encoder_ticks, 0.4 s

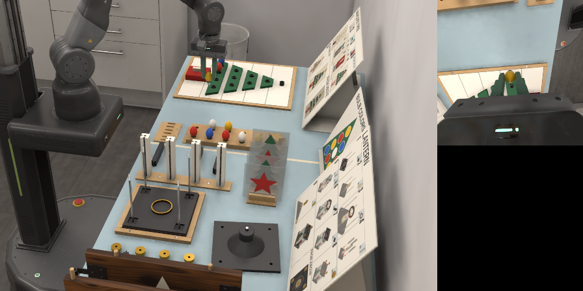R joints -34 32 99 -1 50 124, 450 181 111, 0 -1 -100, -100 0 0, 23. Torso joints 433. Base. Camera 760 -1529 1041, -13 81 -57, 98 17 2
1663,2407,3173,2042,2612,3464,23,433,0,0,2048

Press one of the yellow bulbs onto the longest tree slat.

1557,2459,3070,2046,2661,3567,0,433,0,0,2048
